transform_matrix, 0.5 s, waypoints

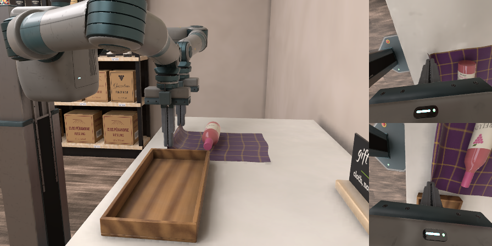R 448 -160 40, 0 0 -100, 100 -2 0, 2. L 446 87 41, 0 0 -100, 100 -1 0, 2. Base. Camera 637 -1079 333, -15 96 -24, 99 15 -1
right matrix: 0.016 1.000 0.003 0.448 1.000 -0.016 -0.002 -0.160 -0.002 0.003 -1.000 0.040; gripper: 0.002
left matrix: 0.012 1.000 0.000 0.446 1.000 -0.012 -0.002 0.087 -0.002 0.000 -1.000 0.041; gripper: 0.002
base: 0.000 0.000 0.000

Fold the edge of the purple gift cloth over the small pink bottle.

right matrix: 0.015 1.000 0.003 0.449 1.000 -0.015 -0.002 -0.160 -0.002 0.003 -1.000 0.045; gripper: 0.005
left matrix: 0.013 1.000 -0.001 0.447 1.000 -0.013 -0.001 0.087 -0.001 -0.001 -1.000 0.046; gripper: 0.005
